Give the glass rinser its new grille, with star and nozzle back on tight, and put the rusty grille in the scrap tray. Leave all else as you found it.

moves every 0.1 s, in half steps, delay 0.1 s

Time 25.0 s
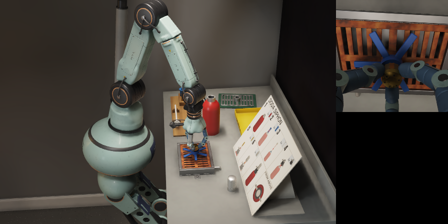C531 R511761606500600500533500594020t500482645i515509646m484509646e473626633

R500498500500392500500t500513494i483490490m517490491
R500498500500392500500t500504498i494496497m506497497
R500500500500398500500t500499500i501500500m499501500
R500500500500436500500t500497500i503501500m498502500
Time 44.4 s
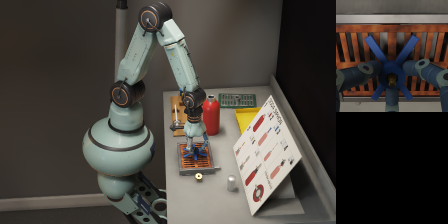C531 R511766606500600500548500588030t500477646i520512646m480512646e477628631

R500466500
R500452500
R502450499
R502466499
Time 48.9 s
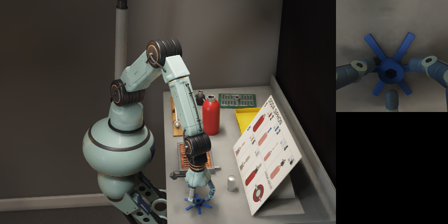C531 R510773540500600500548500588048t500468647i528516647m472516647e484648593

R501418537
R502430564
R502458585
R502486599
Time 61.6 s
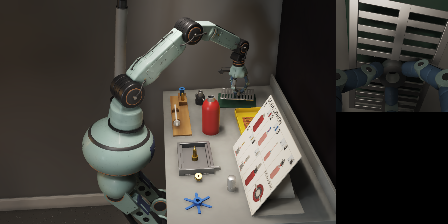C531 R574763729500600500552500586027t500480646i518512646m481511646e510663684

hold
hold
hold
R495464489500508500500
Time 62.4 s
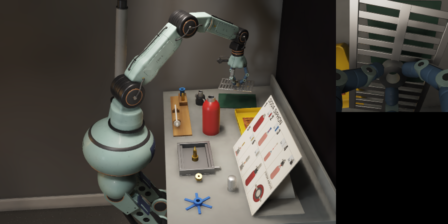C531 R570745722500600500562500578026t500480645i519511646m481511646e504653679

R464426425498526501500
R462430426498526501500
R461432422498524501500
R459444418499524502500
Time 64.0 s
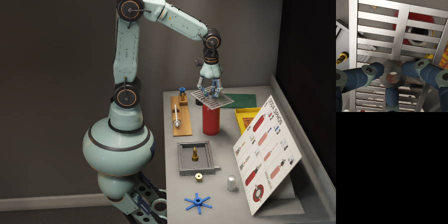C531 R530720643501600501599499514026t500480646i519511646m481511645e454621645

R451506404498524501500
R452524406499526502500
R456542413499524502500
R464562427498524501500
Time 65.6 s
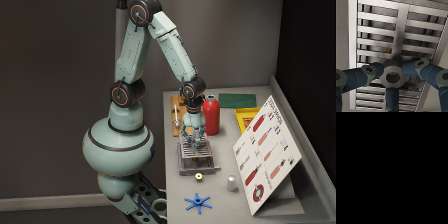C531 R511755606500600500595500469026t500480646i519511646m481511645e468624636

R500528500502504501500
R500530500
R500528500
R498528501
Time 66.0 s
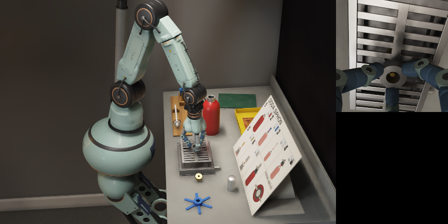C531 R511762606499600502594501466026t500480646i519511646m481511645e473626633

R500528500t500524487i470482479m529483481
R500528500
R498524501
R498518501
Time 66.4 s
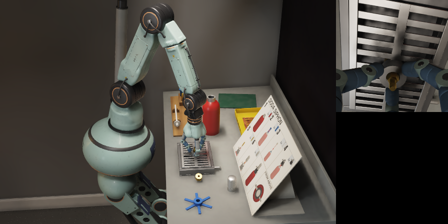C531 R511768606499600502594501466026t500480646i519511646m481511645e479629630

R500510500
R500502500500502500500
hold
hold
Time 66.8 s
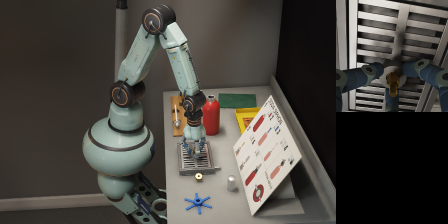C531 R511770606499600502594501466026t500480646i519511646m481511645e481630629

R500504500t500518491i477485486m523487487
Rt500506497i491495496m508495496
R500502500t500499500i501500500m499500500
R500502500t500497500i502502500m497502500
Rt500496500i504502500m496503500
Rt500490500i507504500m492505500
Ri507504501m494504501
Ri504503501m496502501
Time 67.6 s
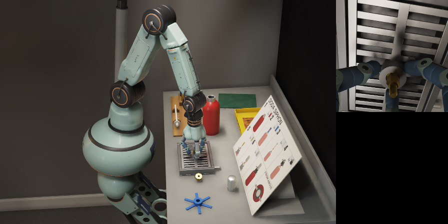C531 R511770606499600502594501466038t500474646i523513646m476514645e481630628

hold
Rt500500501
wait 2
R500496500
R500480500
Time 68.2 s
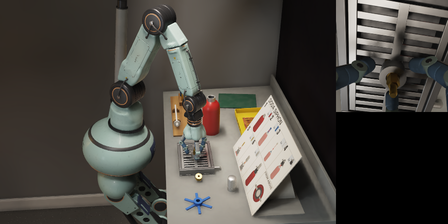C531 R511770606499600502594501466048t500468647i528516647m472516646e481630628

R499460498
R497442484500496500500
R496436464500492500500
R491458432500488500500
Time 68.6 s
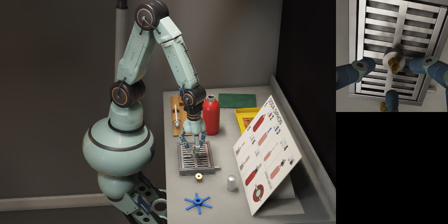C531 R510760603500600502595501468048t500468647i528516647m472516646e474627632

R485482404500486500500
R486498394500484500500
R489502391498484501500
R493502392498484501500
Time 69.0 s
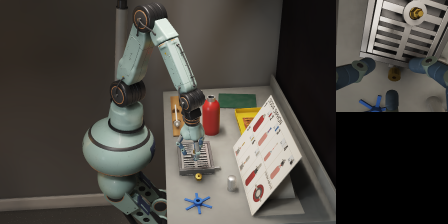C531 R508756583500600502598501479048t500468647i528516647m472516646e472627627

R498502394498484501500
R505502390498484499500
R510504393498484499500
R511516397498484501500
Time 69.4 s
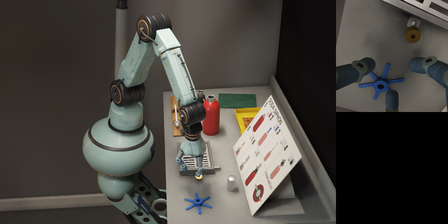C531 R508755559500600502600500491048t500468647i528516647m472516646e476632613

R512530405498484501500
R511550430496486499500
R506562465496488499500
R502542487
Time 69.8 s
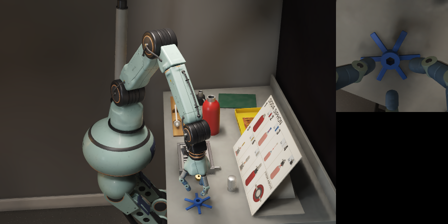C531 R510764541500600501600500502048t500468647i528516647m472516646e481642599

hold
hold
R501500502500500500500
hold
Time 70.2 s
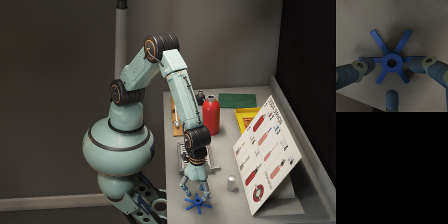C531 R510767540500600500600500504048t500468647i528516647m472516646e482645596

R500504500
R500516500500498500500
R500528500
R500532500500498500500
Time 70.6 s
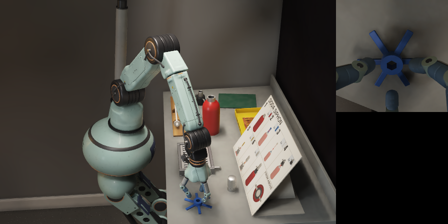C531 R510770540500600500600500505048t500468647i528516647m472516646e483646595

R502530499t500506500i495497500m504498500
R500524500500498500500
R500518500t500506500i495497500m504498500
R500510500t500506500i495497500m504498500
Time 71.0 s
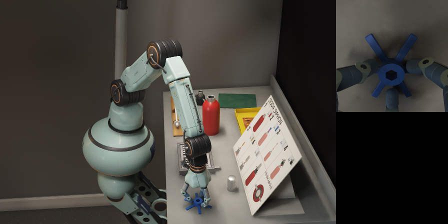C531 R511775540500600500600500506041t500472647i524515647m475515646e485649592

Rt500506500i495497500m504498500
Rt500506500i495497500m504497500
Rt500500499i499499499m504497500
Rt500506498i493495497m505497498
Rt500514494i483489491m515491492
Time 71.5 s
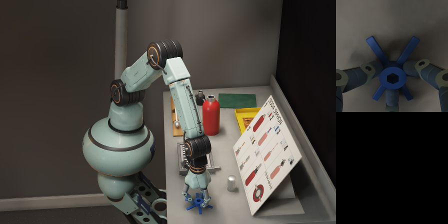C531 R511776540500600500600500506032t500478648i521513648m478513647e485650592

R500498500t500518492i479487489m519490490
R500484500
R500468500i480488489
R500456500t500515493m518489491
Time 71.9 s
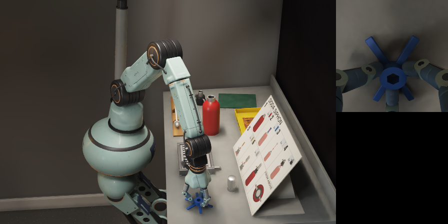C531 R511775540500600500600500506029t500479646i520512647m480512646e485649592

R500452500
R500470500
R500490500
hold
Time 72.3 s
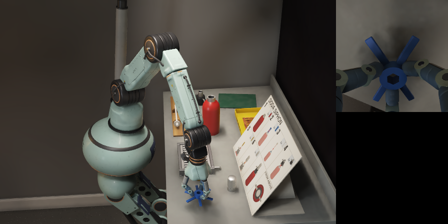C531 R510766540500600500600500506029t500480646i520512647m480512646e482645596

hold
R499466511
R495438526500502500500
R490444557
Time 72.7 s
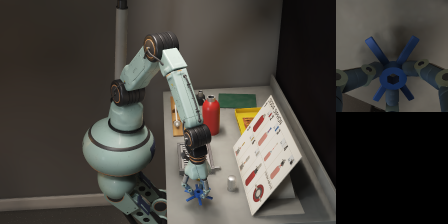C531 R510763541500600500600500506029t500480646i520512647m480512646e481643598

R485466584500502500500
R486486596
R490496601502502499500t500517492i477487487m521488488
R496498601t500516493i478488488m519489490
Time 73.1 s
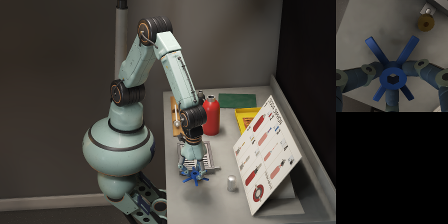C531 R508755557500600499600500505029t500480646i520512647m480512646e476633612

R501498602501502502500t500518492i476487486m522487488
R506500605501504502500t500516492i477488487m520488489
R511500603t500518491i476487486m522487487
R513500602502502499500t500520490i474485484m525486485
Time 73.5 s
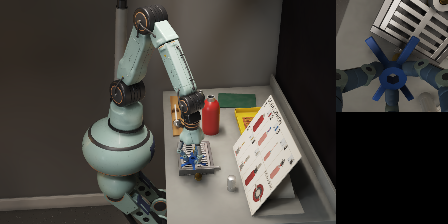C531 R507755580500600499600500503028t500480646i519512647m480512646e473627625

R512500599502502499500i473484483m526485484
R513504586t500520490
R511510566
R506508536
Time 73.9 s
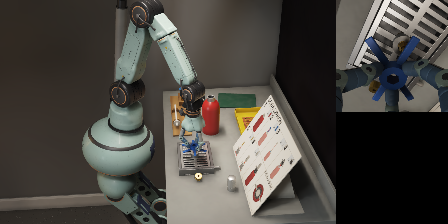C531 R510756601500600499600500501028t500480646i519512647m480512646e469625634

Rt500518491i475487485m523487486
Rt500516493i477488488m521488489
Rt500514494i479489489m519490490
R500502500
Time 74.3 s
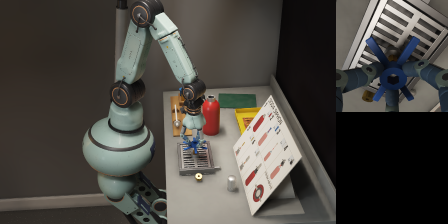C531 R511757606500600500600500501028t500480646i519512647m480512646e469625636

R500510500
R500520500501500498500
R500526500
R498526501500500500500
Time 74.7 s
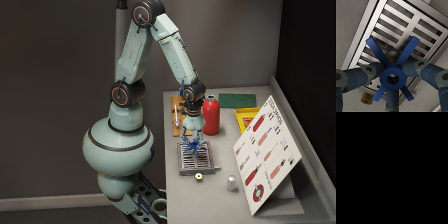C531 R511759606501600500600499501028t500480646i519512647m480512646e471625634

R498524501
R500522500
R500518500t500515493i478489488m520489489
R500516500i479489489m519490490
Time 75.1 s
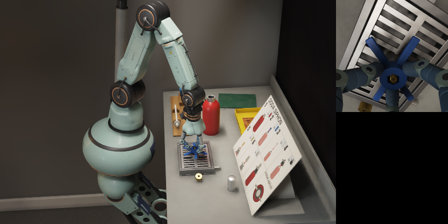C531 R511764606501600500600499501028t500480646i519512647m480512646e475627632

Rt500514494
hold
Rt500516492i477488487m522488488
Rt500518491i474487485m524487486
Rt500515493i479489489m520489490
Rt500505498i493496497m507496497
Rt500499500i501500500m499500500
Rt500497500i503502500m497502500
Rt500495500i504502500m496503500
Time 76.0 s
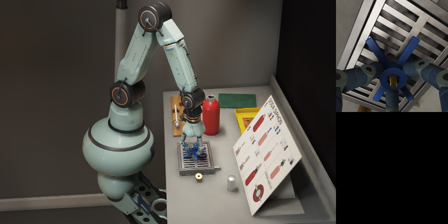C531 R511766606501600500600499501030t500479646i520512647m479513646e477628631

Rt500489500i508504500m492505500
Ri506503500m494503500
Rt500494500m497501500
Rt500499500
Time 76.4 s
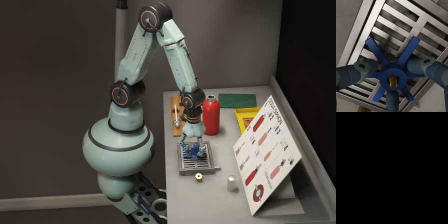C531 R511766606501600500600499501047t500469646i527516647m472517646e477628631

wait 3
R500496500i499499500
R500480500m501499500
R501464498
R500456487507500496500
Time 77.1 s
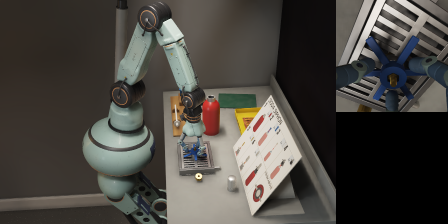C531 R511766606501600500600499501048t500468646i528516647m472516646e476627632

R498456473515500494500
R497472455524500489500
R498492442529500485500
R499502434530498483500
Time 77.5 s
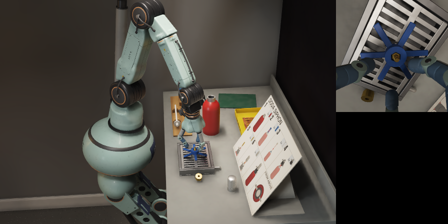C531 R510756601506599511600494501047t500468646i527516647m473516646e470625631

R499504434530498483500
R498506436530500483500
R498510436528500483500
R496516437530498483500
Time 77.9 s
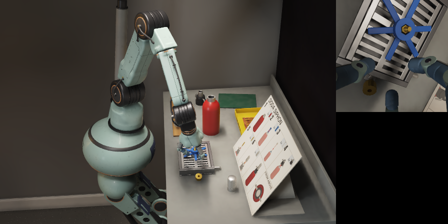C531 R511756589517594531598483499047t500468646i527516647m473516646e474631614

R497524440530498483500
R496532445530500483500
R496540451531500485500
R495546456529500485500
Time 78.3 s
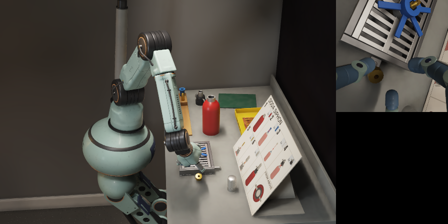C531 R511760574529579554595469494047t500468646i527516647m473516646e476644592

R496546464525500484500
R496530480516500489500
hold
hold
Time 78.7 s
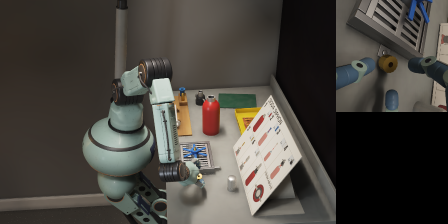C531 R510769567536564568592462488047t500468646i527515647m473516646e476660576

hold
R505512511
R511522522
R513520523
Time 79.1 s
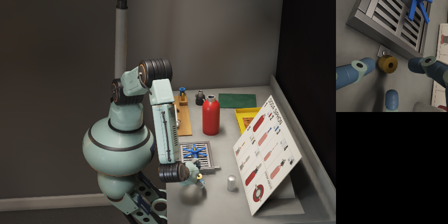C531 R510770568536564568592462488047t500468646i527515647m473516646e476660576

R509514516t500505500i495497500m504498500
R506510513
R505508509t500505500i495497500
R502506506t500505500i495497500m504498500
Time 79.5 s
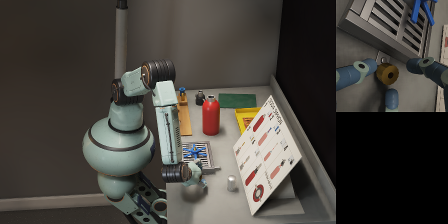C531 R512773572536564568592462488040t500472646i524514647m475514646e479661576

R501502502t500505500i495497500
Rt500505500i495497500m503498500
Rt500505500i495497500m504498500
Rt500505500i495497500
